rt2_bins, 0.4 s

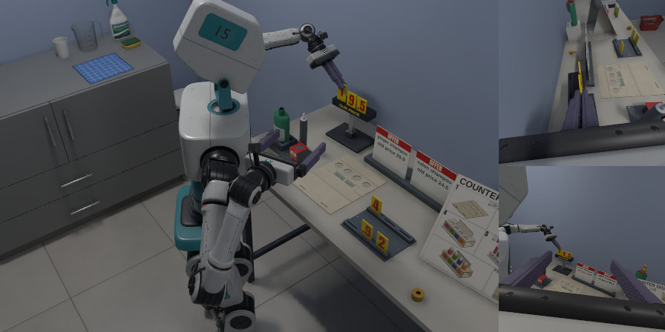R 270 -250 480, 59 81 -7, 81 -59 4, 128. L 531 418 242, 48 -63 -61, -80 -60 0, 3. Base. Camera 115 -1384 1323, 1 78 -63, 100 -5 -4

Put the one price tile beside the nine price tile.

0 128 128 128 128 128 128 0 128 128 121 128 128 128 255 128 128 128
